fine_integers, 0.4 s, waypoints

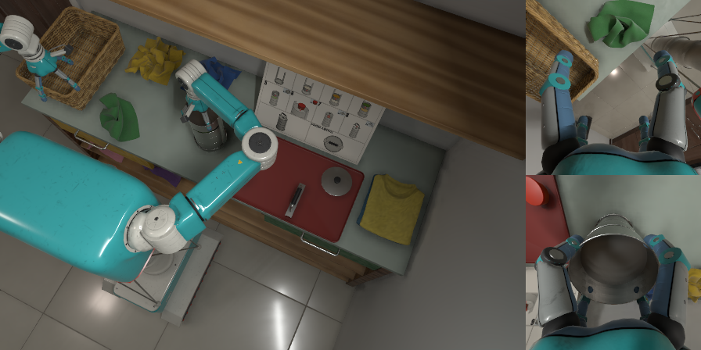R 459 -141 182, 1 -1 -100, 71 70 0, 102, tips 0 -58 124, 59 0 123, 0 57 123, -57 0 123. L 339 298 275, -1 0 -100, 0 -100 0, 126, tips 0 73 123, 73 0 123, 0 -73 123, -73 0 123. Base. Camera -44 -583 1330, 31 14 -94, 40 -92 0
45922,-14144,18248,12108,28883,-28,10210,0,-5817,12364,5855,0,12329,0,5732,12319,-5676,0,12331,33877,29834,27486,31380,54,-87,12610,0,7271,12313,7278,0,12309,0,-7278,12309,-7278,0,12309,0,0,0

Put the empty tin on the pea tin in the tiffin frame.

45890,-14143,17503,12104,28885,-22,8721,0,-3918,12415,2955,500,12132,-100,2426,12020,-2577,500,12034,33848,29826,27498,31380,54,-103,12610,0,7274,12311,7282,0,12307,0,-7282,12307,-7282,0,12307,0,-1,0
